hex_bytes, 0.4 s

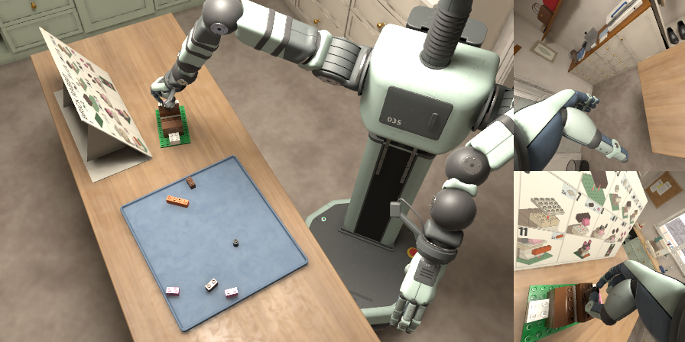R -275 1158 1064, 2 100 1, -83 1 56, 5, tips 15 27 90, 15 50 92, 5 38 55, -9 35 49. L 269 890 345, 0 100 0, 41 0 91, 81, tips 13 10 103, 18 -89 104, 3 -89 105, -11 -90 102. Base. Camera 1280, 0 82 58, 100 0 0

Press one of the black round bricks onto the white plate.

74A97995D7F3806818FFF800800800800800800800800800800800800800800800800800800000800800800800800800800800800800800800800800800
